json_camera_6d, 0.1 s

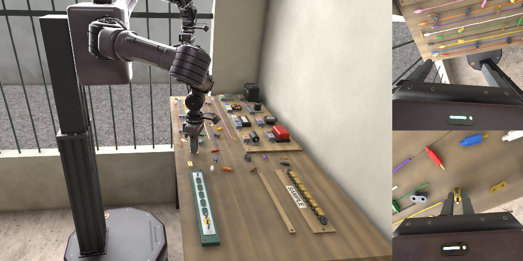R -7 74 1170, -2 90 43, -28 41 -87, 17. L -42 -372 1468, -3 90 44, -17 43 -89, 110. Base. Camera 596, 2 -90 -44
{"right": {"position": [-0.007, 0.074, 1.170], "rotation": [0.959, 0.141, -0.247, -0.284, 0.411, -0.866], "gripper": 0.017}, "left": {"position": [-0.042, -0.372, 1.468], "rotation": [0.985, 0.098, -0.141, -0.169, 0.425, -0.889], "gripper": 0.110}, "base": [0.000, 0.000, 0.000]}

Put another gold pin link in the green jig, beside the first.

{"right": {"position": [-0.007, 0.074, 1.170], "rotation": [0.959, 0.137, -0.249, -0.284, 0.414, -0.865], "gripper": 0.000}, "left": {"position": [-0.042, -0.372, 1.468], "rotation": [0.985, 0.098, -0.141, -0.169, 0.425, -0.889], "gripper": 0.110}, "base": [0.000, 0.000, 0.000]}
